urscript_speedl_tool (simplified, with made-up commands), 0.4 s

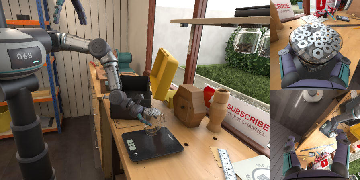R -183 -5 510, 0 100 0, 46 0 89, 83, tips 0 -50 96, 8 49 97, -8 49 97. L 81 346 562, 84 34 -42, -45 0 -89, 59, tips 0 35 96, 8 -34 97, -8 -36 97. Camera 462, 1 37 93, 100 -3 0

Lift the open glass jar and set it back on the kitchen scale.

right: speedl(in_tool([0.000, 0.000, 0.000, 0.00, 0.00, 0.00]), a=5)
right: rq_move(0)
right: set_thumb([0.000, 0.000, 0.000])
right: set_index([0.000, 0.000, 0.000])
right: set_middle([0.000, 0.000, 0.000])
left: speedl(in_tool([0.084, -0.001, -0.105, 0.00, 0.00, 0.00]), a=5)
left: rq_move(118)
left: set_thumb([0.000, 0.000, 0.000])
left: set_index([0.000, 0.000, 0.000])
left: set_middle([0.000, 0.000, 0.000])
